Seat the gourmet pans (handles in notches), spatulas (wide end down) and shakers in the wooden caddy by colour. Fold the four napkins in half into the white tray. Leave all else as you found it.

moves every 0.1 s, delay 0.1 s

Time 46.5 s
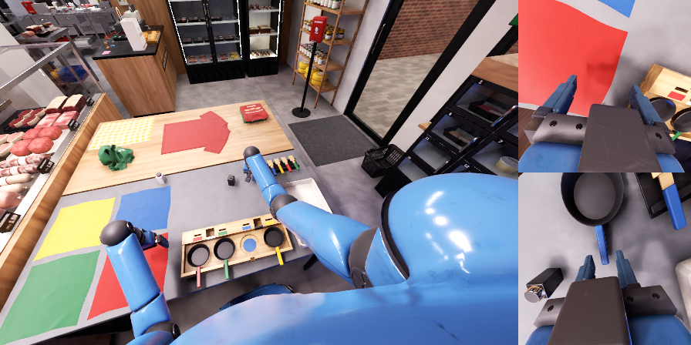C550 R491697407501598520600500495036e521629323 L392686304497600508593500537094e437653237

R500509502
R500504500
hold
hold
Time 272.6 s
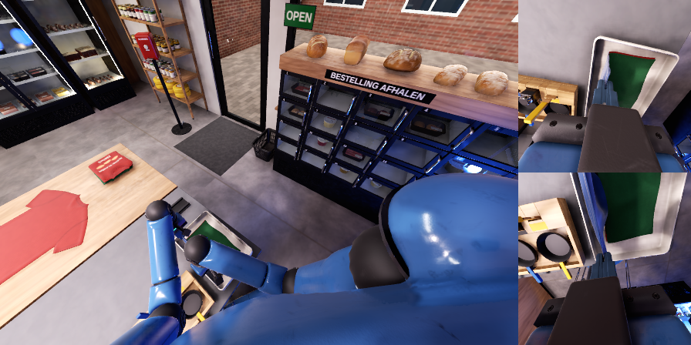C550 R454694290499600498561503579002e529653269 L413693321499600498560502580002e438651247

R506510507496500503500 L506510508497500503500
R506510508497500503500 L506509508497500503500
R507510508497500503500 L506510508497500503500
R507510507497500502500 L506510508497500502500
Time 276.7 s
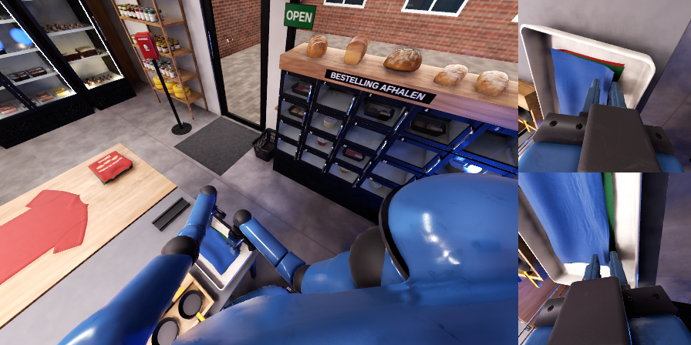C550 R471719313480594473557534575020e538654272 L430719343480594473557534575020e444631286

R505475505503500498504 L505478505501500499503
R502472502504500497500 L504476504503500498503
R499471499506500496508 L501476501504500497506
R497471497507500494500 L498476498505500496500
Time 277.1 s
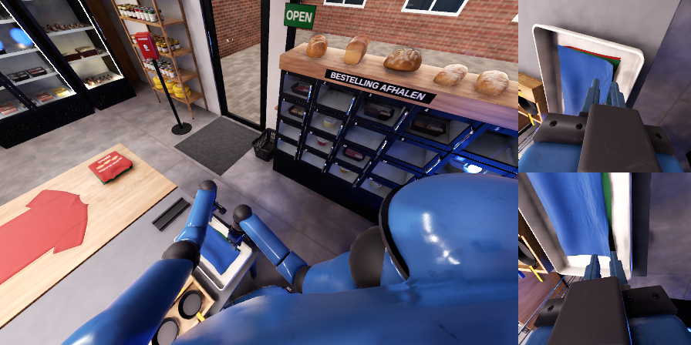C550 R472709314482596477558529576020e539654271 L432710345481595475557531576020e444634282

R496473497507499494508 L497476496506499495510
R495476503508496495500 L495477496507499495500
R495479510508493495510 L494478496507498495509
R494483516507490495500 L490481498506495495500
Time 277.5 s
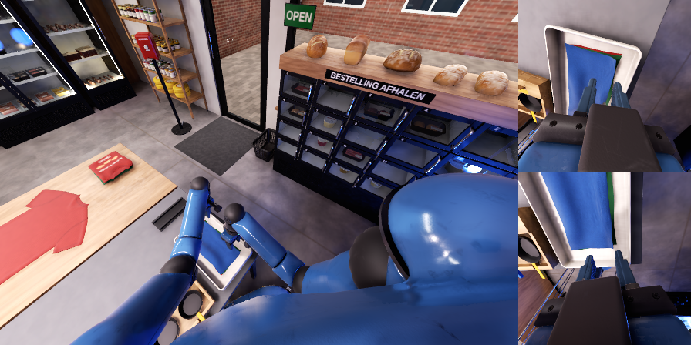C550 R471697315490599488557515580036e537654271 L431700344488598485558520579030e443640274

R493486520506487496510 L488485500506492496508
R493487523505486496500 L485488501505489497500
R492488524505487497500 L484488502505488497509
R491490525504488498500 L484489502505489497500
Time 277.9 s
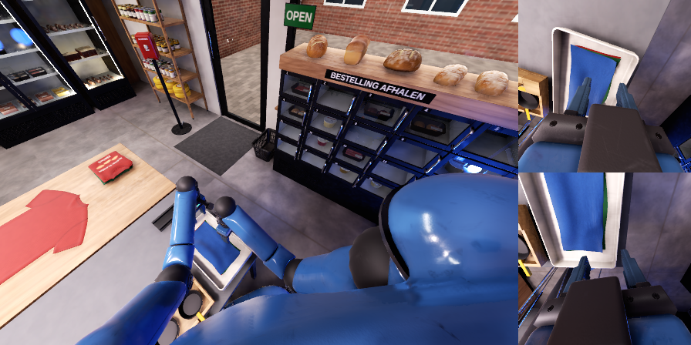C550 R468690323498600497542504590057e530652277 L426693344495600493550509586047e439643269

R491493526502489499500 L483490503504489498500
R491494528501489500500 L483491506503488499500
R490495529501489500500 L482492509502487499500
R490495529500489500500 L482494511501487499500
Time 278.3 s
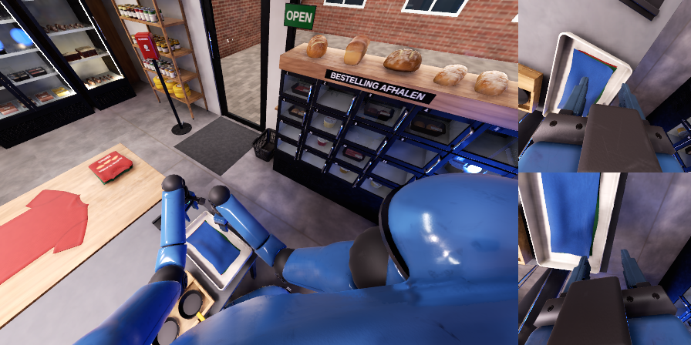C550 R464687334500600500526500597057e523649284 L419688346499600499534501594056e436642269

R489495529500489500500 L482494512500487500500
R489496528501489500500 L483494511500487500500
R489496528501489500500 L484495511500487500500
R488495528500489500500 L484495511500487501500
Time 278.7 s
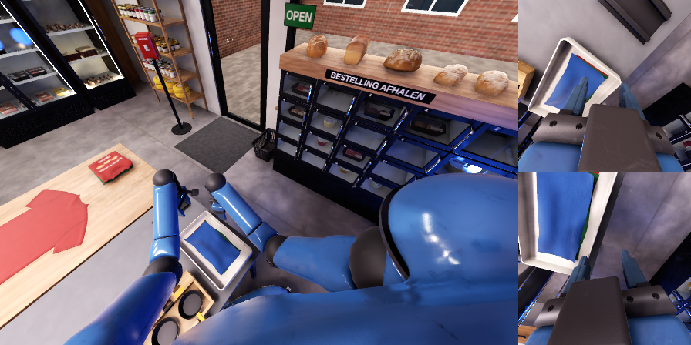C550 R459685347500600500509500600057e516644293 L411686350500600499514500599056e432639274

R488494527500490500500 L484494511500487501500
R489495525500491501500 L486495510501488500500
R491496521500492501500 L488496509501490500500
R494497515501494500500 L492497506500492500500
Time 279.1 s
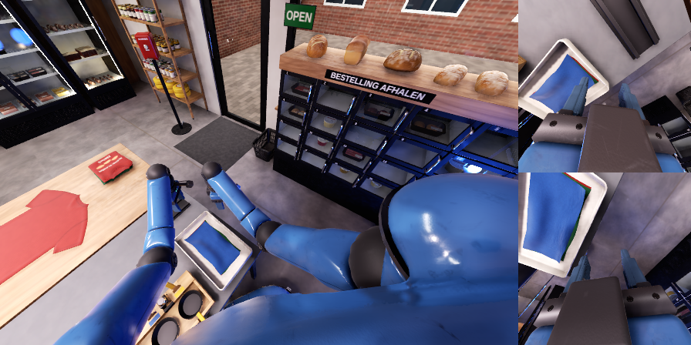C550 R454683359500600500493500600057e509638302 L404683355500600500495500600056e428634279

R496498509501496500500 L496497504500495500500
R498499504 L498498502
hold
hold
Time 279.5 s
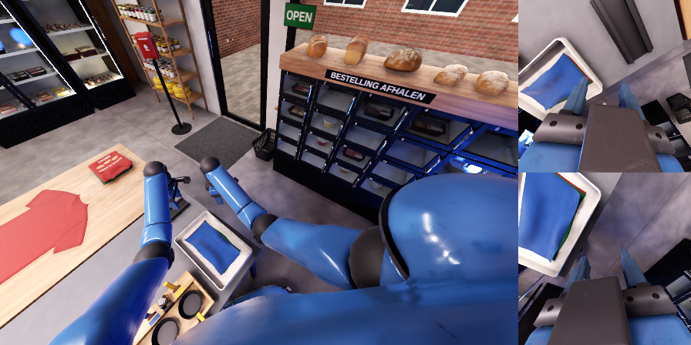C550 R452682364500600500487500599057e506634306 L401683357500600500487500599056e426632282

hold
B499503502
B497510507
B495518513
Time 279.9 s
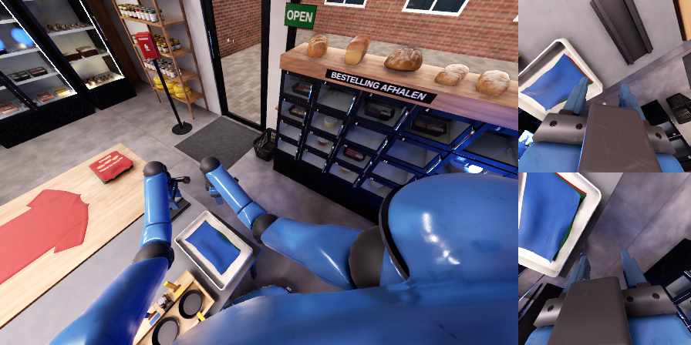C550 R451682363499600500487500599057e506634306 L401683357500600500487500599056e426632282

B493525518
B491531522
B489536526
B487540530
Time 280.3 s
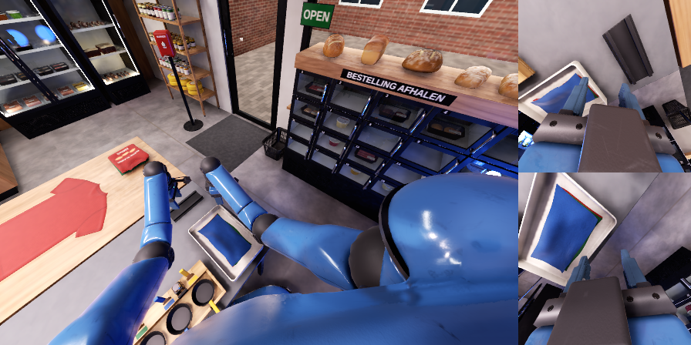C550 R452682363499600500487500599057e509634307 L401683357500600500487500599056e428632284

B486544533
B485547535
B484549536
B484551537
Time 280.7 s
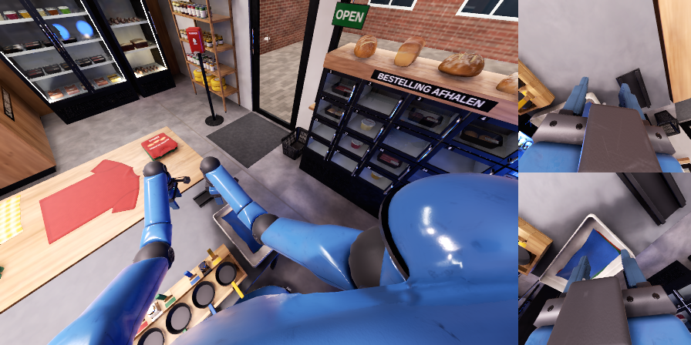C550 R452682363499600500487500599057e509634307 L401683357500600500487500599056e429632284

B484552538
B484550538
B484548536
B485546534
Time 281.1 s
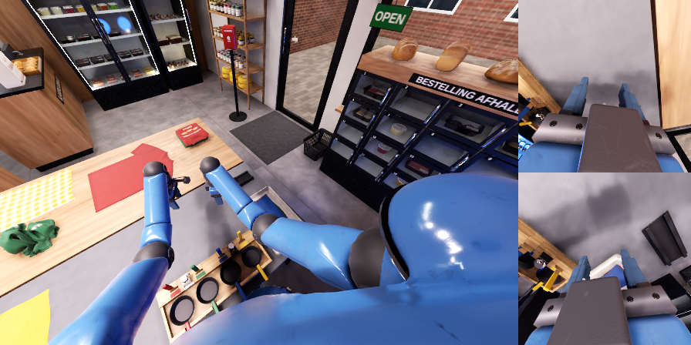C550 R452682364500600500487500599057e511634307 L402683357500600500487500599056e430632285

B487542531
B489537528
B490532524
B492527520
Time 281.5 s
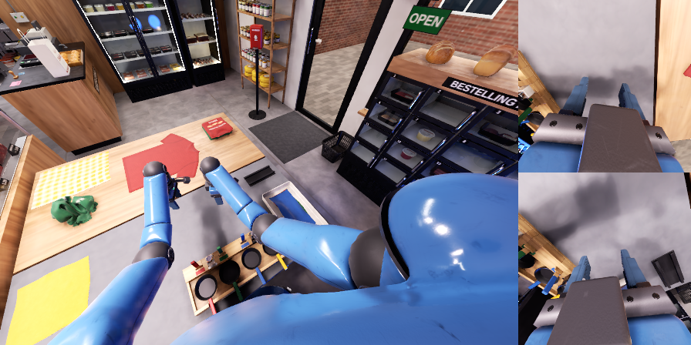C550 R452682364500600501487499599057e509634308 L401683357500600500487500599056e429632284

B494520515
B496513510
B498506505
L503499501 B500505503
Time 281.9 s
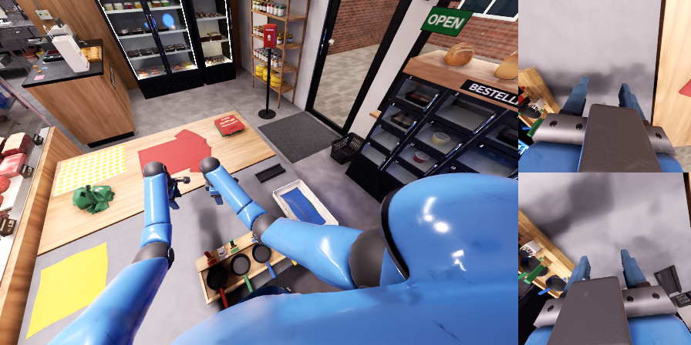C550 R452682364500600501487499599057e508634307 L402683358500600500487500599056e428632283

B501510506
B502520513
B502530520
B502539526
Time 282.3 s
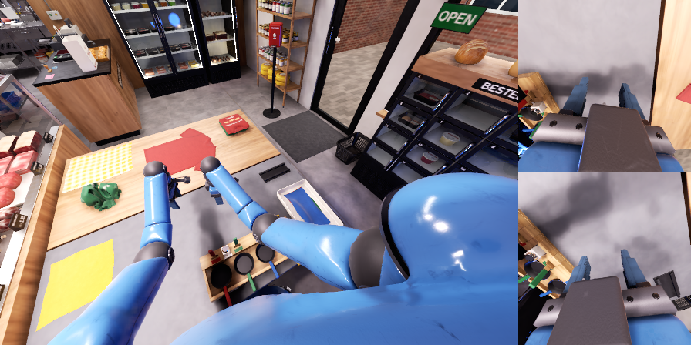C550 R450682363499600500487500599057e506634305 L400682357499600500487500599056e425632282

B502546530
B502552534
B502556537
B503558539
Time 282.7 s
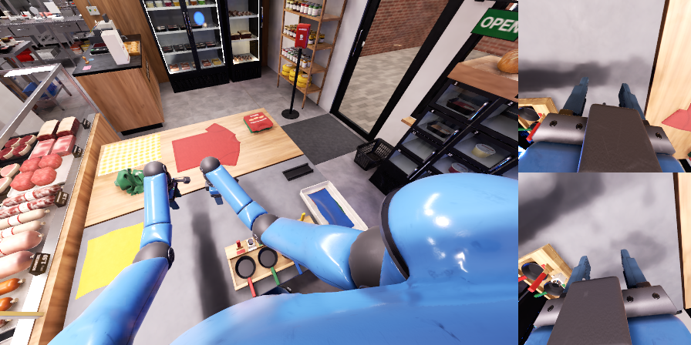C550 R452682364500600500487500599057e511634306 L401683357500600500487500599056e431632284

B503559540
B502560541
B502559540
B502557538
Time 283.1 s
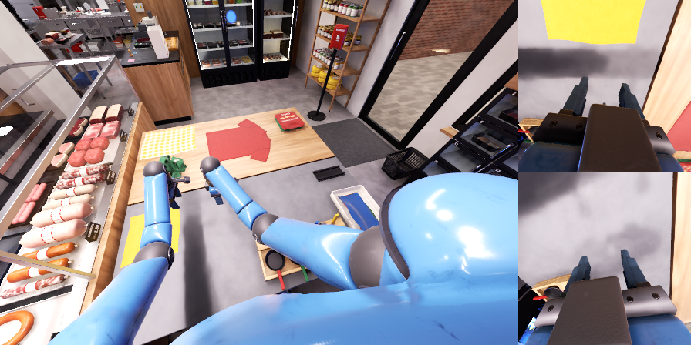C550 R452682363500600500487500599057e511634306 L401683357500600500487500599056e431632283

B502553535
B502547532
B502539527
B502531521
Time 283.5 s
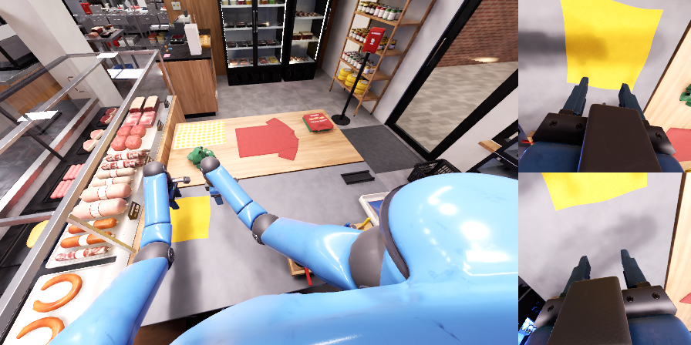C550 R452682364500600501487499599057e511634307 L402683357501600500487500599056e430632284

B502523516
B501514510
hold
hold
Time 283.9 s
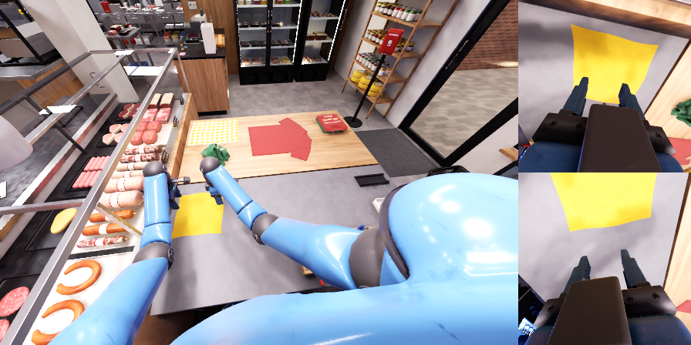C550 R452682364500600501487499599057e508634306 L402683357501600500487500599056e428632282

B500500500
R502502500 L502502500
R499509500e500509500 L499509500e500509500
R497517499e500518500 L497517499e500518500
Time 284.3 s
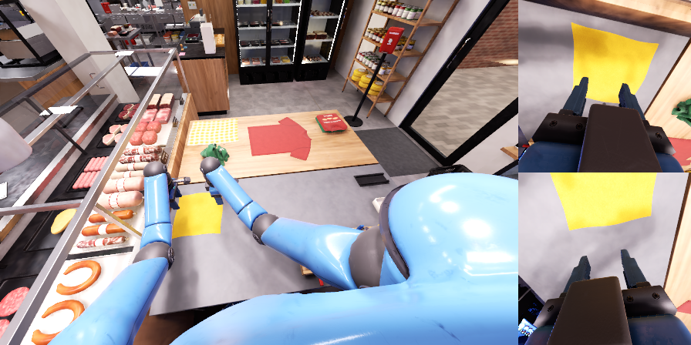C550 R451683364499600501487499599057e505634305 L401683357500600500487500599056e425631281

R498523499e500522500 L498523499e500522500
R500526500e500521499 L500526500e500521499
R502522500e500520500 L502523500e500520500
R502519500e500520500 L502519500e500520500
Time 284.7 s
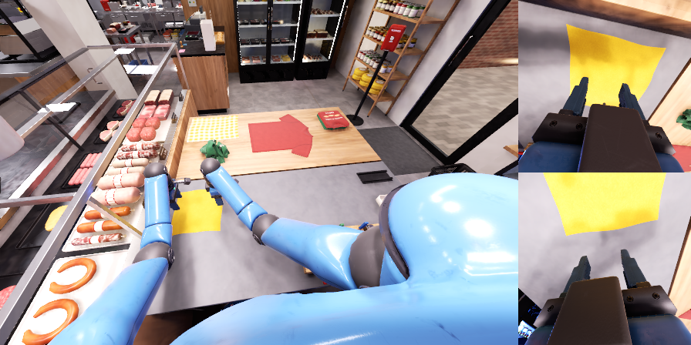C550 R452684363500600500487500599057e507634306 L401685357500600500487500599056e427631282

R500518500e500520500 L500517500e500520500
R499517500e499520500 L499517500e500520500
R499512500e499519501 L499513500e500519501
hold
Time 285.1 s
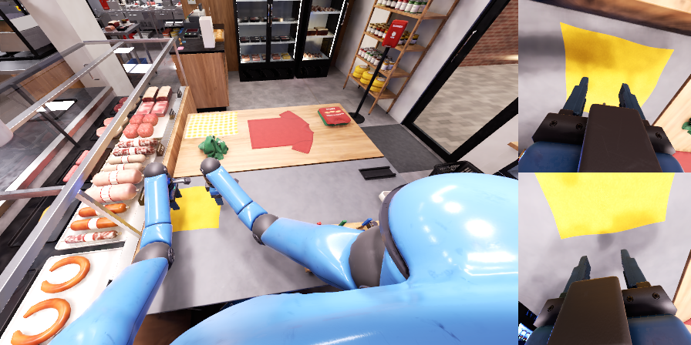C550 R452683364500600501487499599057e507634306 L401683357500600500487500599056e427632282

hold
hold
hold
hold
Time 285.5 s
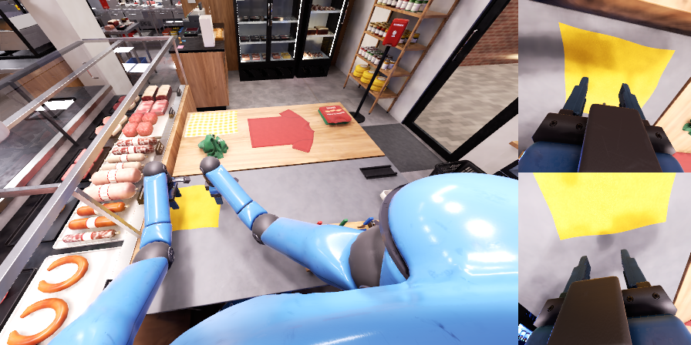C550 R452682364499600501487499599057e506634306 L401682357500600500487500599056e426632282

R497504501 L498504501
R495509502 L495508502
R491513503500501500500 L491513504500501500500
R488517504 L489517506
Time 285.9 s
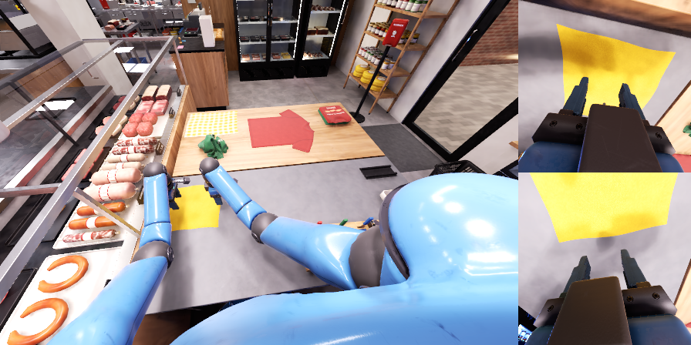C550 R450685364500600500487500599057e506634306 L400685358500600500487500599056e426631282

R488519505500501500500 L488518506
R488519505 L488518506500501500500
R489519504 L490519506
R491519504500501500500 L492519505501501500500
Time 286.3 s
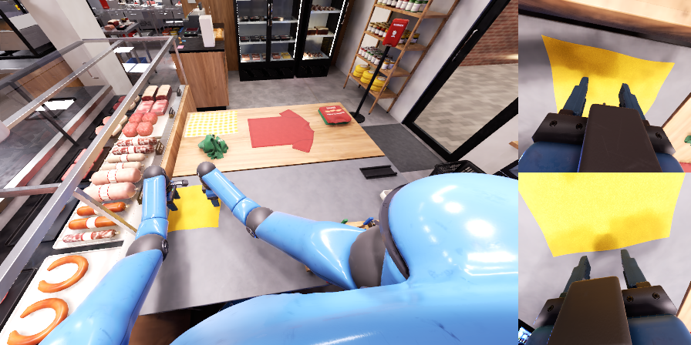C550 R445693366500600500488500599057e502629309 L395693361500600499488501599056e423627286

R494519503 L495518503
R496517501 L497516502
R498512500 L498512501
R499507501 L499508500
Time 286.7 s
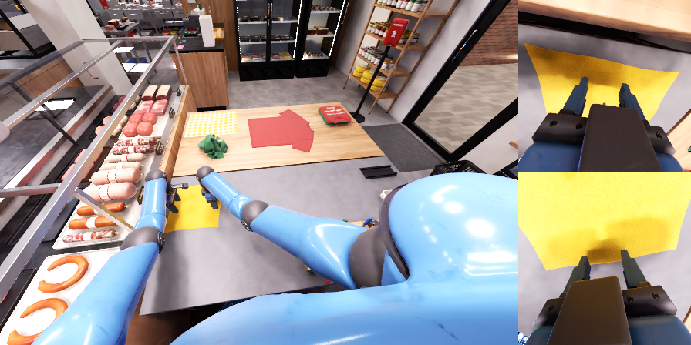C550 R442701367500600500489500599057e498624312 L393701362500600500489500599056e421622289

hold
L500500500
hold
hold
R500502500 L500502500
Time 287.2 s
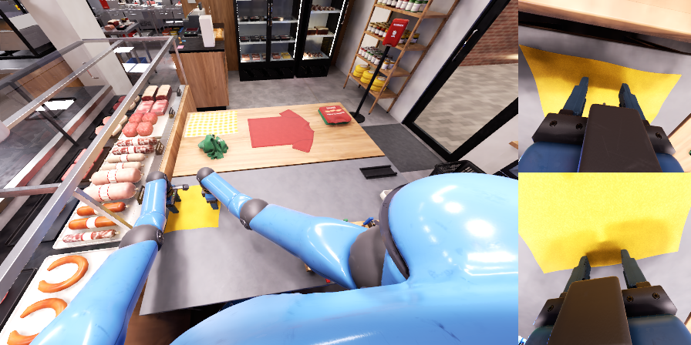C550 R442702368500600500489500599057e497623313 L392702362500600500489500599056e420621290

R499504500 L500505500
R499504500 L500504500
R500503500 L500503500
hold
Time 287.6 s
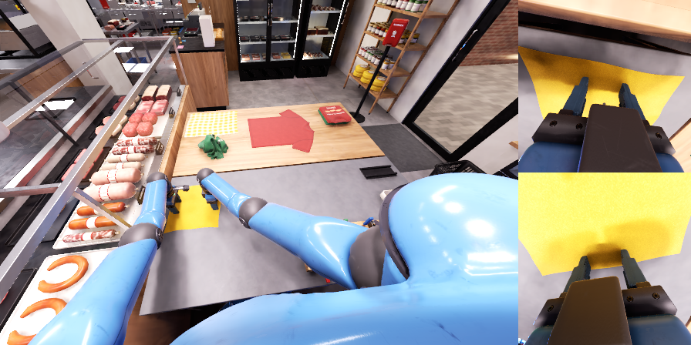C550 R442704368500600500489500599057e496622313 L392704362500600500489500599056e420620291

hold
hold
R500501499 L500500500
R500503499 L500502500
R500504500 L500503500
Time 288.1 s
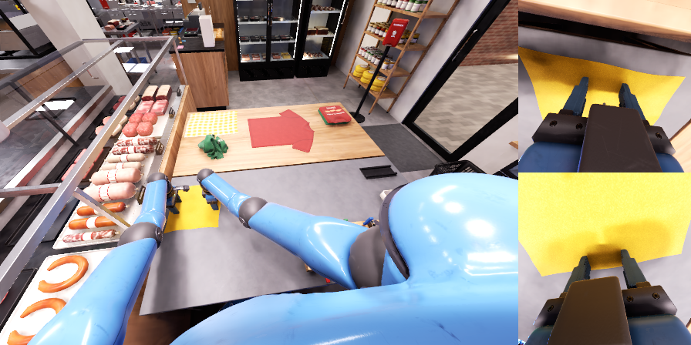C550 R442705368500600500489500599056e496622314 L392705362500600500489500599056e419619291

R500505500 L500503500
L500504500499500500500
hold
L500505500
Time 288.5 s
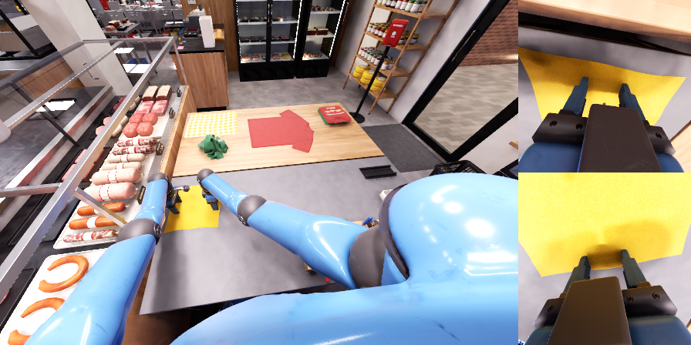C550 R442705368500600500489500599056e495620315 L392705363500600500489500599056e418617294

hold
hold
hold
hold
hold
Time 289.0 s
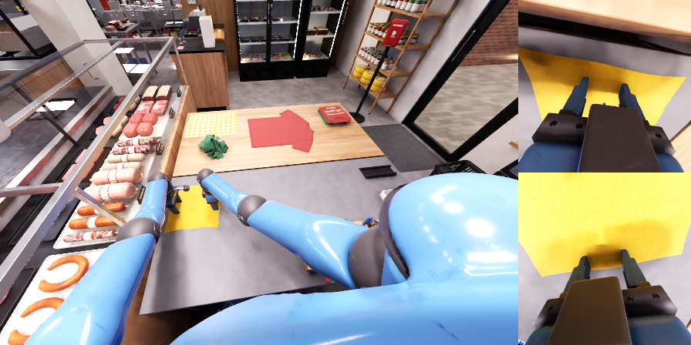C550 R441705368500600500489500599056e495620315 L392705363500600500489500599056e418617294

R500505500500500500495 L500505500500500500496
hold
L500505500500500500495
hold
hold
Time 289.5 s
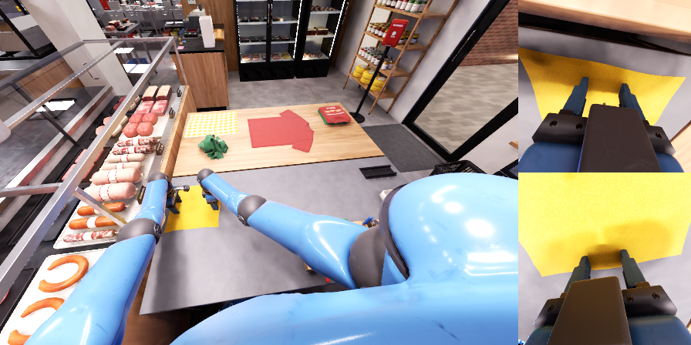C550 R442705368500600500489500599052e495620315 L392705363500600500489500599055e418617294

hold
R500506501500500500493 L500505500500500500493
hold
R500505500
